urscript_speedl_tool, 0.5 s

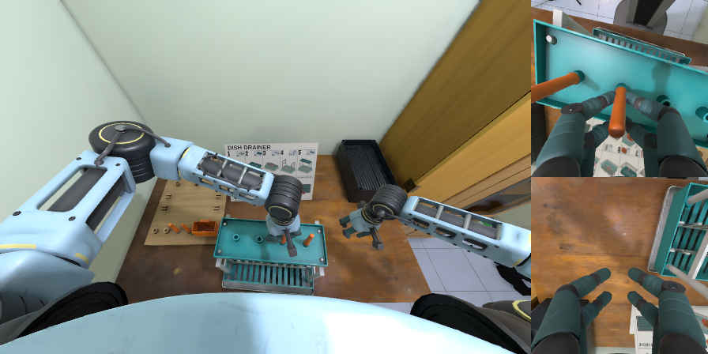R 307 622 201, 0 100 0, -100 0 -6, 22, tips 19 -19 131, 19 19 131, -19 19 131, -19 -19 131. L 50 532 164, 6 100 -1, -98 6 -19, 7, tips 18 12 129, 19 -10 130, -19 -5 131, -19 4 131. Base. Camera 831, 0 82 57, 100 0 0

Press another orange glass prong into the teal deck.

speedl(in_tool([0.000, 0.000, 0.000, 0.00, 0.00, 0.00]), a=5) # right
rq_move(205) # right
set_thumb([0.000, 0.000, 0.000]) # right
set_index([0.000, 0.000, 0.000]) # right
set_middle([0.000, 0.000, 0.000]) # right
set_ring([0.000, 0.000, 0.000]) # right
speedl(in_tool([-0.002, 0.000, 0.012, 0.00, 0.00, 0.00]), a=5) # left
rq_move(255) # left
set_thumb([0.000, -0.002, -0.004]) # left
set_index([0.000, -0.001, 0.005]) # left
set_middle([0.000, 0.000, 0.000]) # left
set_ring([0.000, 0.000, -0.002]) # left
set_base([0.000, 0.000, 0.000])
